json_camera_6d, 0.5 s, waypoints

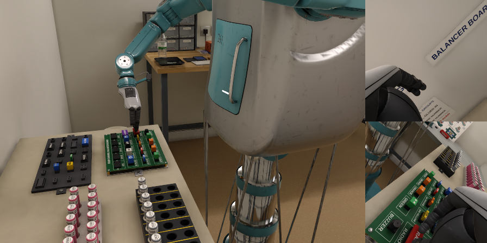R -165 18 1051, 0 92 39, 25 37 -89, 3, tips 15 33 124, 16 60 125, 6 43 75. L -290 -277 574, -1 92 39, 97 -9 24, 96, tips 15 12 123, 21 -106 124, 4 -106 125. Base. Camera 476, 0 -92 -39
{"right": {"position": [-0.165, 0.018, 1.051], "rotation": [0.969, -0.095, 0.229, 0.247, 0.374, -0.894], "gripper": 0.003, "thumb": [0.015, 0.033, 0.124], "index": [0.016, 0.060, 0.125], "middle": [0.006, 0.043, 0.075]}, "left": {"position": [-0.290, -0.277, 0.574], "rotation": [-0.254, -0.380, 0.890, 0.967, -0.093, 0.237], "gripper": 0.096, "thumb": [0.015, 0.012, 0.123], "index": [0.021, -0.106, 0.124], "middle": [0.004, -0.106, 0.125]}, "base": [0.000, 0.000, 0.000]}

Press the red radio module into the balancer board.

{"right": {"position": [-0.162, 0.035, 1.060], "rotation": [0.969, -0.096, 0.227, 0.246, 0.375, -0.894], "gripper": 0.000, "thumb": [0.017, 0.048, 0.120], "index": [0.018, 0.047, 0.121], "middle": [0.006, 0.043, 0.072]}, "left": {"position": [-0.291, -0.277, 0.575], "rotation": [-0.254, -0.380, 0.889, 0.967, -0.092, 0.237], "gripper": 0.096, "thumb": [0.015, 0.012, 0.123], "index": [0.021, -0.106, 0.124], "middle": [0.004, -0.106, 0.125]}, "base": [0.000, 0.000, 0.000]}
